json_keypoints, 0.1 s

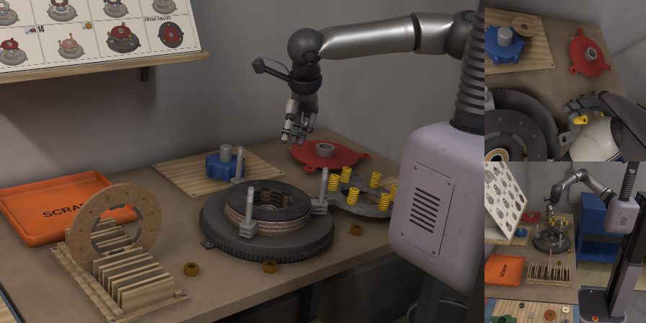R 502 -80 175, -13 32 -94, 44 -83 -35, 76, tips 12 -5 104, 20 84 105, 6 83 106, -8 33 55. Base. Camera -399 767 676, 71 -57 -41, -60 -80 8
{"arm": {"points": [518.5, -118.3, 287.4, 481.6, -40.0, 191.5, 523.3, -119.8, 158.3], "thumb": [12.3, -5.1, 104.2], "index": [20.3, 83.8, 105.3], "middle": [5.7, 83.2, 105.7], "ring": [-8.1, 33.5, 55.3]}, "base": [0.0, 0.0, 0.000]}

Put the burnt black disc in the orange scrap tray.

{"arm": {"points": [518.2, -93.3, 265.3, 482.1, -27.0, 160.4, 527.9, -108.5, 137.3], "thumb": [12.4, -5.2, 104.1], "index": [20.3, 84.0, 105.2], "middle": [5.4, 82.7, 105.1], "ring": [-8.2, 33.8, 55.0]}, "base": [0.0, 0.1, 0.000]}
